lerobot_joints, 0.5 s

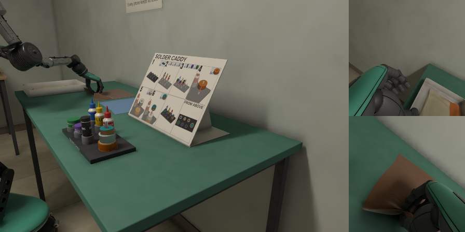R joints 9 25 -9 81 -4 -59 55, 503 -380 14, 4 0 -100, 76 -64 3, 9, tips 15 38 122, 20 60 124, 4 64 124, -12 61 122, -28 63 110. L joints 25 65 -51 110 51 -11 73, 485 144 212, 16 -81 -57, -99 -14 -8, 40, tips 15 -20 124, 21 -74 125, 4 -75 125, -12 -75 122, -28 -76 109. Torso joints 408. Base. Camera -794 -1180 334, 93 22 -30, 24 -97 0
{"right_j1.pos": 8.6, "right_j2.pos": 25.0, "right_j3.pos": -9.4, "right_j4.pos": 81.5, "right_j5.pos": -3.7, "right_j6.pos": -59.4, "right_j7.pos": 54.7, "right_grip.pos": 10, "right_thumb_x.pos": 15.4, "right_thumb_y.pos": 38.0, "right_thumb_z.pos": 122.1, "right_index_x.pos": 20.5, "right_index_y.pos": 60.5, "right_index_z.pos": 124.2, "right_middle_x.pos": 3.9, "right_middle_y.pos": 63.9, "right_middle_z.pos": 124.4, "right_ring_x.pos": -12.5, "right_ring_y.pos": 60.5, "right_ring_z.pos": 121.8, "right_little_x.pos": -27.6, "right_little_y.pos": 62.6, "right_little_z.pos": 109.6, "left_j1.pos": 25.4, "left_j2.pos": 65.1, "left_j3.pos": -51.2, "left_j4.pos": 110.2, "left_j5.pos": 51.0, "left_j6.pos": -11.2, "left_j7.pos": 73.3, "left_grip.pos": 42, "left_thumb_x.pos": 14.9, "left_thumb_y.pos": -19.5, "left_thumb_z.pos": 124.4, "left_index_x.pos": 21.2, "left_index_y.pos": -74.1, "left_index_z.pos": 125.2, "left_middle_x.pos": 4.0, "left_middle_y.pos": -74.7, "left_middle_z.pos": 125.0, "left_ring_x.pos": -12.2, "left_ring_y.pos": -75.0, "left_ring_z.pos": 121.9, "left_little_x.pos": -27.8, "left_little_y.pos": -76.4, "left_little_z.pos": 108.9, "t1.pos": 407.5, "forward.pos": 0.0, "left.pos": 0.0, "turn_left.pos": 0.0}

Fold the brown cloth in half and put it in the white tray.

{"right_j1.pos": 8.6, "right_j2.pos": 25.0, "right_j3.pos": -9.5, "right_j4.pos": 81.5, "right_j5.pos": -3.7, "right_j6.pos": -59.4, "right_j7.pos": 54.7, "right_grip.pos": 14, "right_thumb_x.pos": 15.5, "right_thumb_y.pos": 34.5, "right_thumb_z.pos": 124.2, "right_index_x.pos": 21.5, "right_index_y.pos": 61.6, "right_index_z.pos": 125.0, "right_middle_x.pos": 3.9, "right_middle_y.pos": 63.9, "right_middle_z.pos": 124.9, "right_ring_x.pos": -12.5, "right_ring_y.pos": 57.1, "right_ring_z.pos": 121.9, "right_little_x.pos": -27.4, "right_little_y.pos": 59.2, "right_little_z.pos": 109.5, "left_j1.pos": 25.4, "left_j2.pos": 65.1, "left_j3.pos": -51.2, "left_j4.pos": 110.2, "left_j5.pos": 51.0, "left_j6.pos": -11.2, "left_j7.pos": 73.3, "left_grip.pos": 42, "left_thumb_x.pos": 15.0, "left_thumb_y.pos": -19.3, "left_thumb_z.pos": 124.4, "left_index_x.pos": 21.1, "left_index_y.pos": -74.2, "left_index_z.pos": 125.1, "left_middle_x.pos": 4.0, "left_middle_y.pos": -74.8, "left_middle_z.pos": 124.9, "left_ring_x.pos": -12.2, "left_ring_y.pos": -75.0, "left_ring_z.pos": 121.9, "left_little_x.pos": -27.8, "left_little_y.pos": -76.5, "left_little_z.pos": 108.9, "t1.pos": 407.5, "forward.pos": 0.0, "left.pos": 0.0, "turn_left.pos": 0.0}
